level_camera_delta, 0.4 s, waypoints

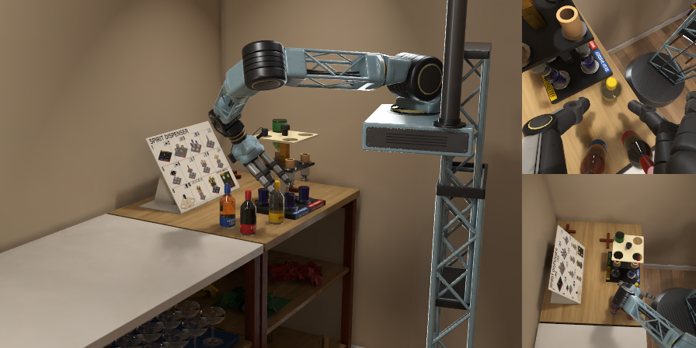R 14 665 2592, 47 85 26, 45 2 -89, 66, tips 0 -45 175, 30 124 157, 0 44 178, -30 124 157. Base. Camera 827, 0 24 97, 100 -1 0

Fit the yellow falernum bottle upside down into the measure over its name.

R541571517498499499501t500500500i500500500m500500500r500500500 B500500500
